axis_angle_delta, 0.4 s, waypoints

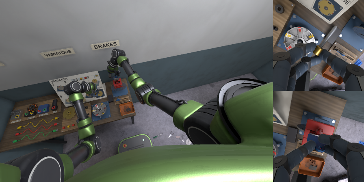R 678 24 262, 14 0 -99, 37 -93 5, 8, tips 0 -13 145, 12 8 144, -12 15 147. L 552 207 241, 14 0 -99, 47 -88 7, 0, tips 0 9 145, 12 -12 148, -12 -1 144. Base. Camera 99 -16 951, 48 -13 -87, -26 -97 0

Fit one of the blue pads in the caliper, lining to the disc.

right position: 0.1 0.1 -2.1; rotation: -0.67 0.64 0.38 4.5; gripper: 0.0; thumb: 0.0 0.6 -0.2; index: 0.0 0.1 0.0; middle: 0.0 -1.0 -0.4
left position: 0.1 0.0 0.0; rotation: 0.98 0.20 -0.05 0.1; thumb: 0.0 -0.9 -0.4; index: 0.0 1.6 -0.8; middle: 0.0 0.2 -0.1
base: 0.0 0.0 0.0
